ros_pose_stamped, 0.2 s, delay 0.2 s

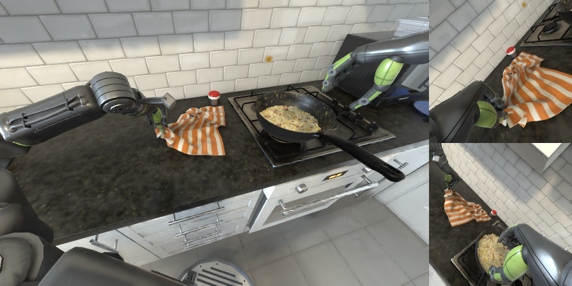R 494 -180 1185, 13 13 -98, 68 71 19, 55, tips 15 12 124, 21 81 125, 4 82 125, -12 82 121, -27 84 109. L 456 296 1024, 10 2 -99, -98 -18 -10, 0, tips 15 -36 125, 22 -51 126, 2 -51 126, -12 -47 122, -28 -50 110. Base. Head 15 45. Camera 106 17 1355, 68 18 -71, 26 -97 0
right_pose: {position: {x: 0.4942, y: -0.1804, z: 1.1846}, orientation: {x: 0.374, y: 0.923, z: 0.086, w: 0.037}}
right_gripper: {position: 0.0545}
right_thumb: {thumb_x: 0.0152, thumb_y: 0.0121, thumb_z: 0.1244}
right_index: {index_x: 0.0208, index_y: 0.0814, index_z: 0.1254}
right_middle: {middle_x: 0.0040, middle_y: 0.0818, middle_z: 0.1251}
right_ring: {ring_x: -0.0121, ring_y: 0.0820, ring_z: 0.1212}
right_little: {little_x: -0.0273, little_y: 0.0838, little_z: 0.1089}
left_pose: {position: {x: 0.4556, y: 0.2956, z: 1.0244}, orientation: {x: -0.766, y: 0.640, z: -0.031, w: 0.040}}
left_gripper: {position: 0.0000}
left_thumb: {thumb_x: 0.0152, thumb_y: -0.0364, thumb_z: 0.1254}
left_index: {index_x: 0.0215, index_y: -0.0511, index_z: 0.1259}
left_middle: {middle_x: 0.0024, middle_y: -0.0505, middle_z: 0.1255}
left_ring: {ring_x: -0.0122, ring_y: -0.0470, ring_z: 0.1222}
left_little: {little_x: -0.0276, little_y: -0.0495, little_z: 0.1096}
base: {forward: 0.0000, left: 0.0000, turn_left: 0.000}
head: {pan: 0.261, tilt: 0.785}

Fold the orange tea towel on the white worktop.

right_pose: {position: {x: 0.4922, y: -0.1771, z: 1.1859}, orientation: {x: 0.373, y: 0.923, z: 0.085, w: 0.039}}
right_gripper: {position: 0.0546}
right_thumb: {thumb_x: 0.0153, thumb_y: 0.0118, thumb_z: 0.1244}
right_index: {index_x: 0.0215, index_y: 0.0818, index_z: 0.1253}
right_middle: {middle_x: 0.0041, middle_y: 0.0814, middle_z: 0.1252}
right_ring: {ring_x: -0.0121, ring_y: 0.0822, ring_z: 0.1212}
right_little: {little_x: -0.0273, little_y: 0.0840, little_z: 0.1089}
left_pose: {position: {x: 0.4541, y: 0.2986, z: 1.0247}, orientation: {x: -0.766, y: 0.640, z: -0.033, w: 0.040}}
left_thumb: {thumb_x: 0.0194, thumb_y: -0.0752, thumb_z: 0.1058}
left_index: {index_x: 0.0184, index_y: -0.0286, index_z: 0.1151}
left_middle: {middle_x: 0.0047, middle_y: -0.0400, middle_z: 0.1198}
left_ring: {ring_x: -0.0121, ring_y: -0.0465, ring_z: 0.1220}
base: {forward: -0.0564, left: 0.0444, turn_left: 0.208}
